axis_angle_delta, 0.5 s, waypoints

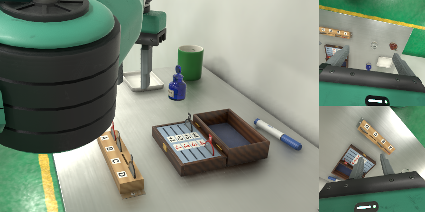R 636 62 185, 0 0 -100, -77 64 0, 41. L 551 310 325, 0 0 -100, 0 100 0, 110. Camera 458 -534 433, 33 84 -44, 93 -35 2

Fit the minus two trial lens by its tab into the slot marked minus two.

right position: -1.8 8.0 -8.7; rotation: 0.00 -0.01 1.00 33.1; gripper: 2.4
left position: 0.0 0.0 0.0; rotation: 0.64 -0.75 -0.13 0.1
